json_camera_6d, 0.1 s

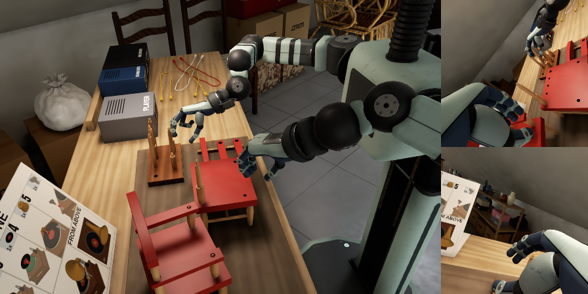R -103 -30 937, -34 94 9, -94 -35 5, 36, tips 13 15 104, 20 63 105, 5 64 105, -8 34 55. L 77 47 651, -12 73 68, 82 45 -34, 20, tips 13 -23 105, 18 -56 106, 4 -56 105, -10 -56 102. Base. Camera 714, -6 -80 -59
{"right": {"position": [-0.103, -0.030, 0.937], "rotation": [-0.080, 0.065, -0.995, -0.937, -0.347, 0.053], "gripper": 0.036, "thumb": [0.013, 0.015, 0.104], "index": [0.020, 0.063, 0.105], "middle": [0.005, 0.064, 0.105], "ring": [-0.008, 0.034, 0.055]}, "left": {"position": [0.077, 0.047, 0.651], "rotation": [0.555, -0.517, 0.652, 0.823, 0.455, -0.340], "gripper": 0.020, "thumb": [0.013, -0.023, 0.105], "index": [0.018, -0.056, 0.106], "middle": [0.004, -0.056, 0.105], "ring": [-0.010, -0.056, 0.102]}, "base": [0.000, 0.000, 0.000]}

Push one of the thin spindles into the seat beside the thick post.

{"right": {"position": [-0.119, -0.051, 0.958], "rotation": [-0.024, 0.230, -0.973, -0.954, -0.297, -0.047], "gripper": 0.036, "thumb": [0.013, 0.015, 0.104], "index": [0.020, 0.063, 0.105], "middle": [0.005, 0.064, 0.105], "ring": [-0.008, 0.034, 0.055]}, "left": {"position": [0.077, 0.047, 0.651], "rotation": [0.555, -0.517, 0.652, 0.823, 0.455, -0.340], "gripper": 0.020, "thumb": [0.013, -0.023, 0.105], "index": [0.018, -0.056, 0.106], "middle": [0.003, -0.056, 0.105], "ring": [-0.010, -0.057, 0.102]}, "base": [0.000, 0.000, 0.000]}
